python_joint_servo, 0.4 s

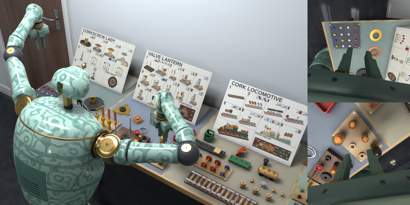R joints 134 73 -100 129 -115 120 -134, 417 -309 131, 0 1 -100, -50 -86 -1, 36. L joints 151 57 -116 48 163 -154 -54, 516 579 284, -1 0 -100, 97 -26 -1, 28. Torso joints 169. Base. Camera -683 -953 1299, 67 43 -60, 55 -84 2
right.servo_j([2.336, 1.271, -1.745, 2.245, -2.002, 2.088, -2.344])
right.gripper.move(0.036)
left.servo_j([2.643, 1.000, -2.023, 0.829, 2.845, -2.683, -0.935])
left.gripper.move(0.028)
torso.move(0.169)
base.move(0.000, 0.000, 0.000)

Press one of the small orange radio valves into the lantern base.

right.servo_j([2.263, 1.357, -1.800, 2.254, -2.082, 2.016, -2.391])
left.servo_j([2.644, 1.001, -2.023, 0.832, 2.844, -2.683, -0.934])
